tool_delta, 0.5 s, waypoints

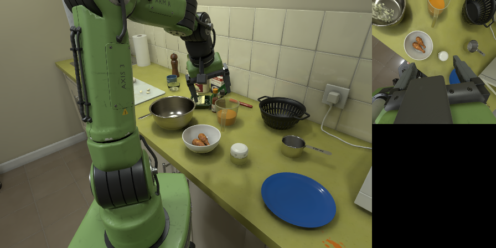R 62 302 668, 21 93 31, 97 -23 3, 94. Camera 574, -3 53 85, 100 6 0

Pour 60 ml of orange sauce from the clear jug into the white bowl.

R582524655509516539500
